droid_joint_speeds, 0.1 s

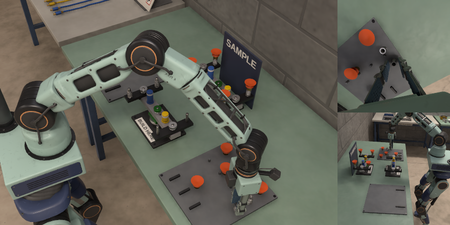R joints 24 54 -22 81 23 50 -38, 489 -360 892, 0 0 -100, -27 -96 0, 31. Torso joints 416. Base. Camera 32 -833 1935, 30 63 -72, 90 -43 0

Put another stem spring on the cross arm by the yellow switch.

[0.01, -0.02, 0.01, 0.04, 0.01, -0.06, -0.02, 0.89, 0.000, 0.000, 0.000, 0.00]
